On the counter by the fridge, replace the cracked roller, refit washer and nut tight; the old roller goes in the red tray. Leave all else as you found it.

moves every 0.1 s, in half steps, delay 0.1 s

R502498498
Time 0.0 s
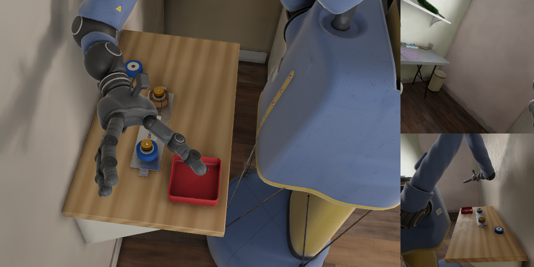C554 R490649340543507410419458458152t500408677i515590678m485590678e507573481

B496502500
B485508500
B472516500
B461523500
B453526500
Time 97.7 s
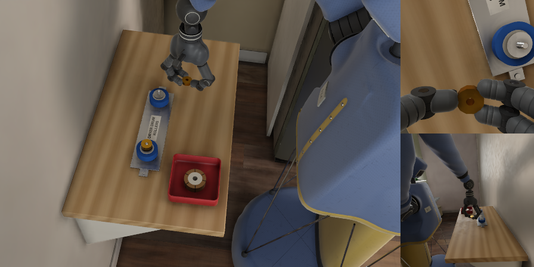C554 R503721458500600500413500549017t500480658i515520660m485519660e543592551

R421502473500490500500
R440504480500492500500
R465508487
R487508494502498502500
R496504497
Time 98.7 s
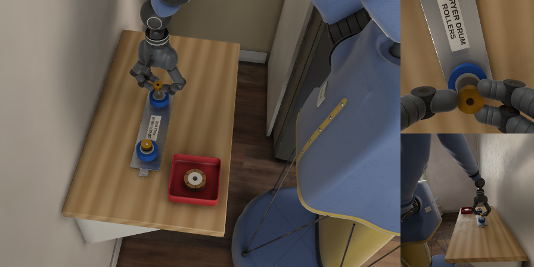C554 R484722452500600500409500542017t500480658i515520660m485519660e534594541

R504506499
R504508499
R502510498
R502512498
R503512496
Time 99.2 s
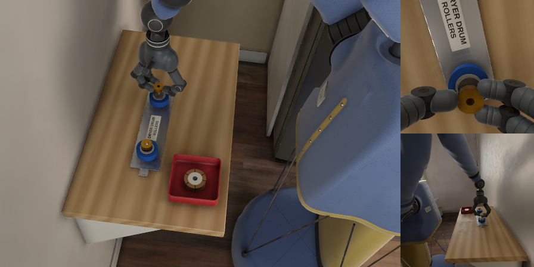C554 R484724453500600500409500542017t500480658i515520660m485519660e533595542

R503510496
R502510498
hold
hold
R501500496500540500500t500508496i500492496m500494498e495510505
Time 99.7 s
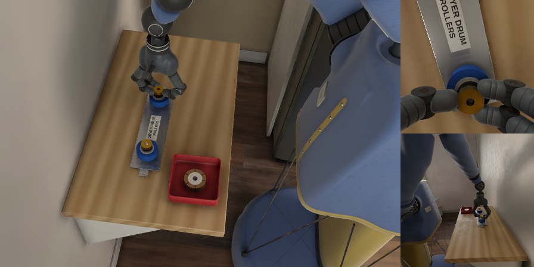C554 R484727453500600500409500542017t500480658i515520660m485519659e532596542

R501500496500580500500t500515491i500486493m500487494
R501500496500596500500t500522486i500480489m500481491e490520513
R499500496500596500500t500522486
R499498496500598500500i500480490m500482491
R499498496500598500500t500522487i500481490e490520511
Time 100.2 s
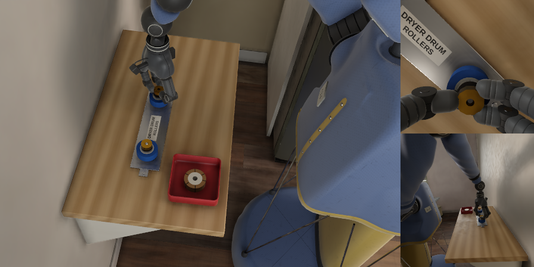C554 R484727452500600500451500587014t500481657i515518659m485517659e530600543

R498498498500596500500t500521487
R498498498500596500500t500521488m500483492
R498500498500596500500t500520488i500482491m500484492e490520511
R498498500500596500500
R498498500500598500500
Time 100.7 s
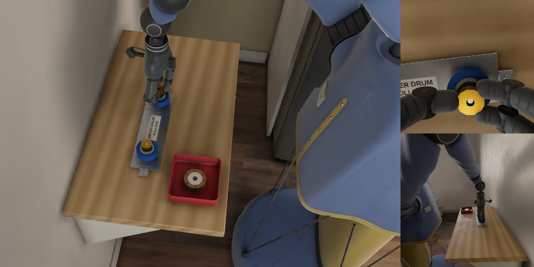C554 R483727452500600500538500593014t500481657i515518659m485518659e527604546

R498500500500598500500e493520509
R500500500500596498500
R500498500500596498500t500519489
R500498500500596500500m500485493e495518509
R500498500502596500500i500483491
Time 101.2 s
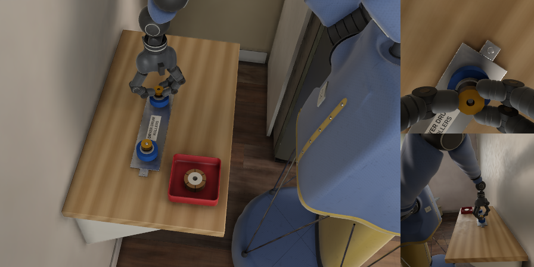C554 R483727452501600499596500529014t500481657i515519659m485518659e526609548

R502498500502598500500e493516507
R502500500500596500500
R502498500500596500500e496518512
R502498500500596500500
R502500498502598500500e493516507
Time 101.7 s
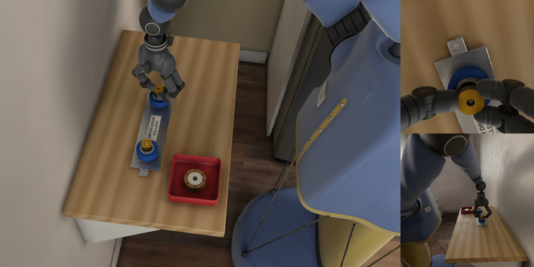C554 R483727453500600499583499444014t500481657i515519659m485518659e524613550

R504498499500598500500
R504498499500596500500e497514508
R504498499500596498500
R504498499502596498500e494514503
R504498497500598500500
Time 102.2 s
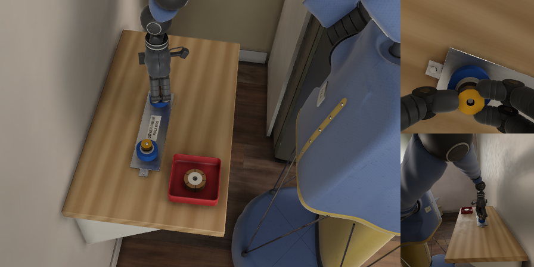C554 R483727454500600499508499400014t500481657i515519659m485518659e523616552

R503498496500598500500e495514505
R503498496500594498500e503490496
R503498496502594498500e507476491
R503498496502594500500t500514493i500487494m500489495e504490497
R503498496500594500500t500505497i500495498m500496498
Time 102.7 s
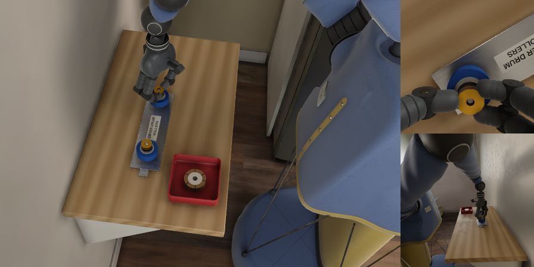C554 R484727454500600500428500431014t500481657i515519659m485518659e523615551

R503500496500594500500t500499500i500501500m500501500e495514505
R503500496500568500500t500498500i500502500m500502500
R503498496500530500500t500498500i500503500m500503500
Rt500497500i500504500m500504500
Rt500493501i500507500m500508500
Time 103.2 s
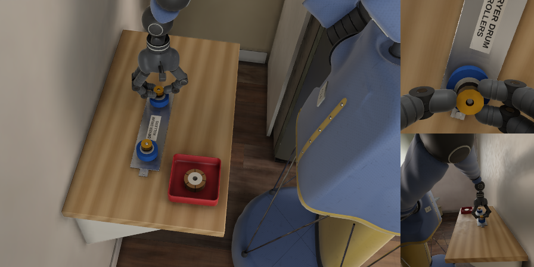C554 R484727453500600500401500488020t500478658i515521660m485520660e523617552

Rt500493500
R502498498500488500500t500496500i500504500m500504500
R500498498500454500500t500499500i500501500
R500496500500420500500e506490499
R500496500500406500500
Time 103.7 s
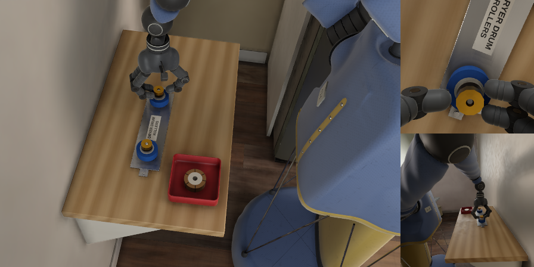C554 R484727453500600499403500474033t500471658i515527660m485527660e523617552

R500496498500402500500
R500496498500404500500e504488497
R500496498500402502500
R500496498500402502500e509486495
R500496498500402500500
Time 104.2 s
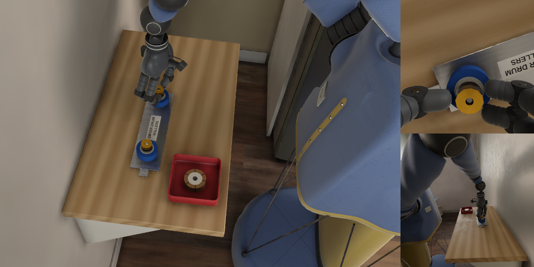C554 R484727453500600500458500409033t500471658i515527660m485527660e525613551

R498494498500404500500e505488495
R498496498500404500500
R501498496500404502500e505488495
R503498496500404502500
R503498496500402500500e507486495
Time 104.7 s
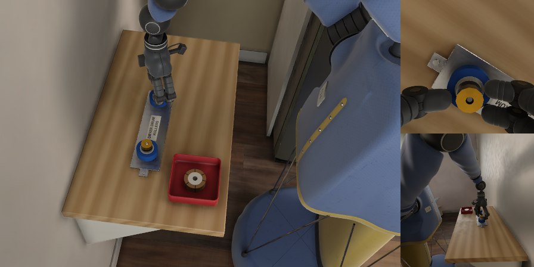C554 R483727453500600500545499411033t500471658i515527660m485527660e526609549

R500498498500402500500
R501496496500404500500e507486493
R501498496500404500500
R501498496500404502500e505488495
R501498496500402502500
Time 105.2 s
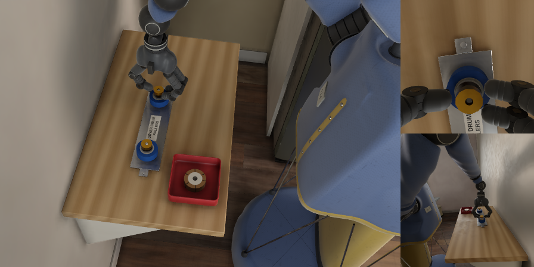C554 R483727453501600500598499479033t500471658i515527660m485527660e528605546

R503496496500402500500e507484493
R503498496500404500500
R503496496500402500500e507486493
R504498499500402500500
R504498497500404502500e509486495
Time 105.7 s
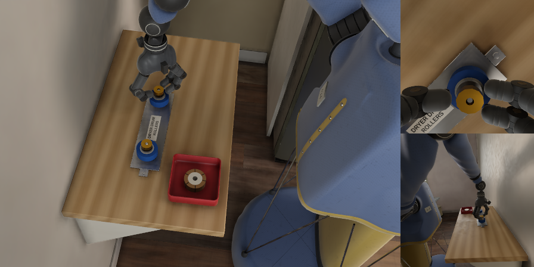C554 R483727452501600500577499563033t500472658i515527660m485527660e529600543

R504498497498404502500
R503496496500402500500e509484493
R502498498500402500500
R503496496500404500500e509484491
R504498499500404500500
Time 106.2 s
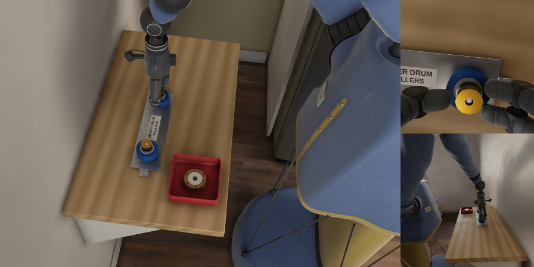C554 R483727452500600500498500600033t500472658i515527660m485527660e532596541

R504498499500404500500e509484491
R502498500500404500500
R502496500500404500500e509484493
R502498498500408500500t500505500i500496500m500496500
R502498498500442500500t500512500i500488500m500489500
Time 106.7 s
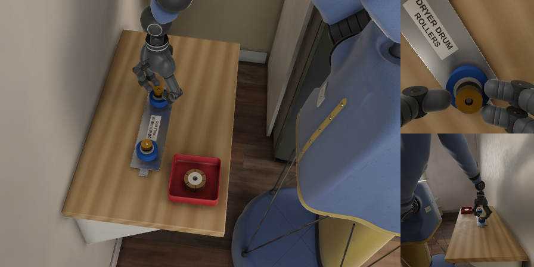C554 R484727453500600500422500562033t500472658i515527660m485527660e534591538

R502498498500478500500t500512500m500489500
R500496498500496500500t500500499i500499499m500499499
R500498498500504500500t500507494i500496496m500495496
R500498498500538500500t500517488i500489492m500488492e497508508
R501496496500576500500t500522486i500485491m500484491
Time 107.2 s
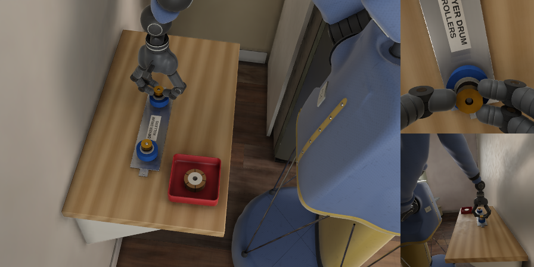C554 R484727453501600500408501540020t500477658i515520659m485521659e535590537

R499496496500596500500t500519488i500486493e490518515
R498494498500600500500t500522487i500482492m500483493
R498494498502602500500
R498496498502600500500e490520513
R498496500500600500500
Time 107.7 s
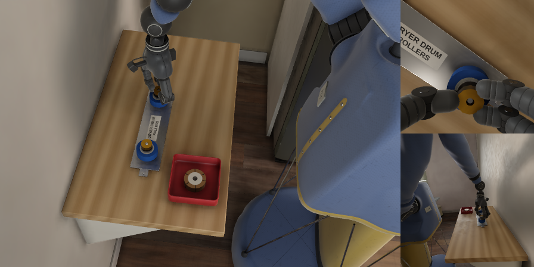C554 R484727452501600500465500594015t500481657i515518658m485518658e532594540

R498496500500600500500e492520517
R498496500500602500500
R500496500500600500500t500521487i500484492m500485492e492520513
R500496500500600500500
R500496502500600500500t500520488m500485493
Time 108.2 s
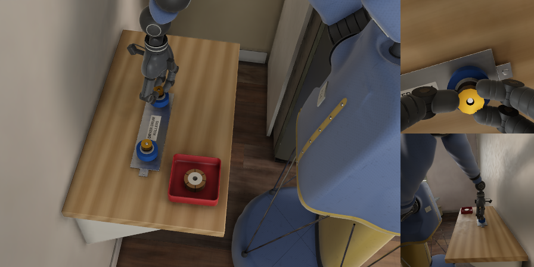C554 R483727452500600500553500585015t500481658i515518659m485518659e530599543

R502496500500600500500i500485492e492520513
R502496500500598500500t500519488m500486493
R502496500502598500500e492518511
R502496500500598500500
R504496501500598500500e494518511
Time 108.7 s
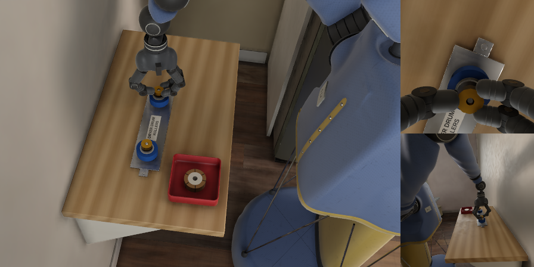C554 R483727453500600500599500510015t500481658i515518659m485518659e528603546

R504496501500598500500
R504496499502600500500e493516509
R504496499500598500500
R504496499500598500500e495516509
R504496499500600500500
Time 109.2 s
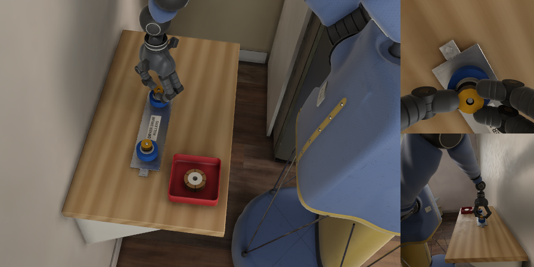C554 R483727453500600500570500428015t500481658i515518659m485518659e526608548

R504496497502598498500e493516507
R504496497500598498500
R504496497500598500500e495516507
R503496496502598500500
R503496494502598500500e494512503
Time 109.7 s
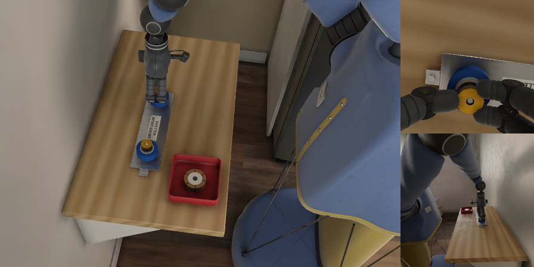C554 R483727454500600499486499401015t500481658i515518659m485518659e525612550

R503496494500600500500t500511494i500491496m500492496
R503496494500598500500t500501500i500499500m500499500e493518507
R501496496500588500500t500499500i500501500m500501500
R501498496500554500500t500498500i500502500m500502500
R501498496500520500500t500498499i500504500m500504500
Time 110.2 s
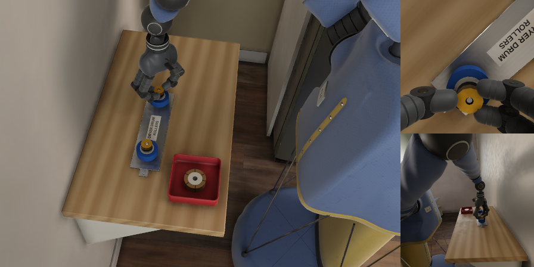C554 R484727453500600500419500441017t500479659i515519660m485518659e523615551

Rt500494499i500507500m500507500
Rt500494500i500507500m500507500
Rt500494500i500504500m500505501
R502498498500482500500t500498501
R502498500500444500500e506492499
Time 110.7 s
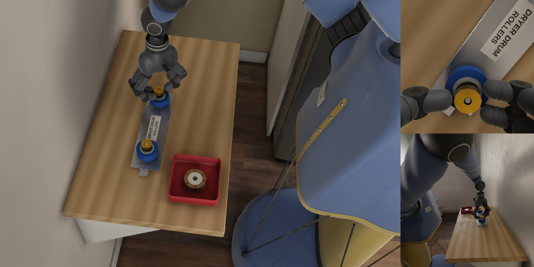C554 R484727453500600500411500455032t500471658i515527660m485526659e523616551

R502498500500414500500t500501500
R502496498500402500500e506486497
R500498498500402500500
R498498498500402502500e506488497
R500498498500402502500
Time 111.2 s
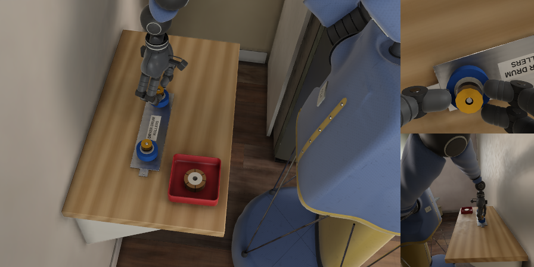C554 R484727453501600500462500408033t500471658i515527660m485527660e524613550

R500496498500402500500e507488495
R500498498500402500500
R501498496500402500500e505488495
R501498496500402500500
R500496498500402502500e507486495
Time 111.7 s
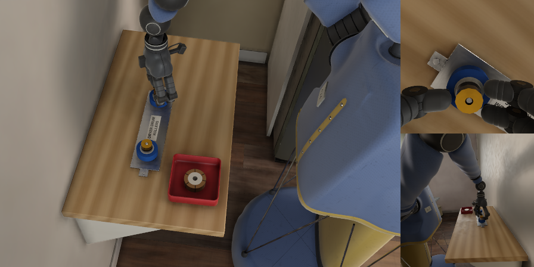C554 R483727453501600500549499413033t500471658i515527660m485527660e526609549

R500496498500402502500
R503496496500402500500e507486495
R503498496500402500500
R501498496500402500500e505486493
R501498496500402502500
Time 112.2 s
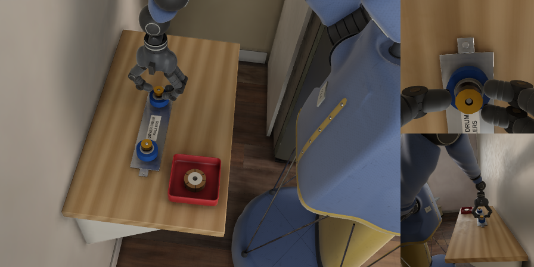C554 R483727453501600500597499476033t500471658i515527660m485527660e528605546

R503498496500402502500e507486493
R503498496500402500500
R503496496500402500500e507486493
R503498496500404500500
R504496497500402500500e507486493
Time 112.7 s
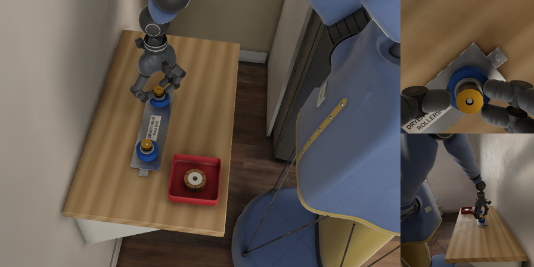C554 R483727452501600500573500569033t500471658i515527660m485527660e529600543

R504498497500402500500
R504498499500402500500e509484493
R502498498498402500500
R502496498498402500500e511484493
R502498498500402502500
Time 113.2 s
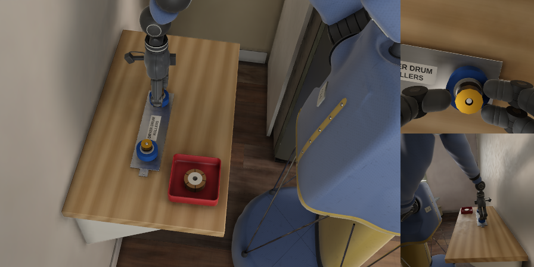C554 R483727452501600500500500600033t500471658i515527660m485527660e532596541

R502496498500402502500
R504496499500402500500e509486493
R504498501500402500500
R502498498500422500500t500508500i500492500m500492500e507488493
R502498498500462500500t500512500i500489500m500488500
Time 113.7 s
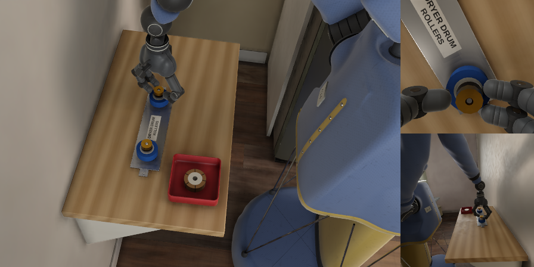C554 R484727453500600500416500555033t500471658i515527660m485527660e534591538

R500498498500488500500t500511500i500489500
Rt500503498i500498499m500497498
R500498498500520500500t500511492i500492494m500492494
R501498496500560500500t500519486i500485490m500485490
R501496496500590500500t500520486i500484490m500484490e490516513
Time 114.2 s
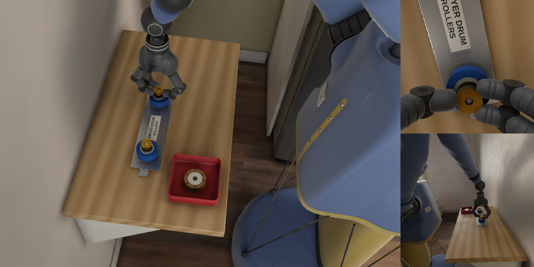C554 R484727453500600500410500543017t500479658i515519659m485519660e535590537

R498496498500600500500t500522487i500482491m500481491
R498494498502600500500
R498494498500600500500e492520513
R498496498500600500500
R500496500500600500500
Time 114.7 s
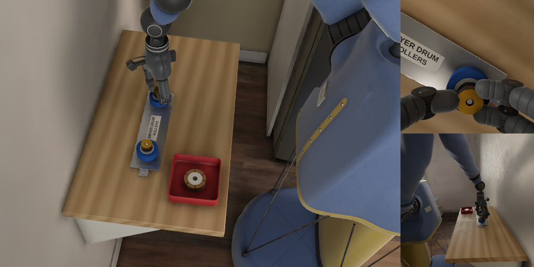C554 R484727452500600500474500597014t500480657i515517659m485517659e532595540

R500496500500600500500t500520488i500484492m500483491e492520515
R500496500500598500500t500519489m500484492
R500496500500598500500i500485493
R500496500500600500500m500485492e492520513
R500496500502598500500t500518489
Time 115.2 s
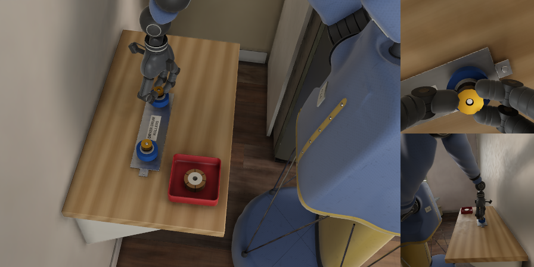C554 R483727452500600500560500580014t500480657i515517659m485517659e530600544

R502496500500598500500i500486493
R502496500500598500500t500518490m500485493e494520515
R502496500500598500500m500486493
R502496498502598500500e493516509
R502496498500598500500t500517490
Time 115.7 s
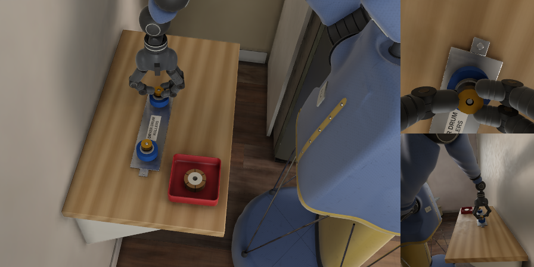C554 R483727453500600500600500502015t500480658i515518659m485518660e528604546

R502496498500598500500e494516511
R504496499500598500500
R504496499502600500500e495516509
R502496498500600500500
R502496498500598500500e495516509
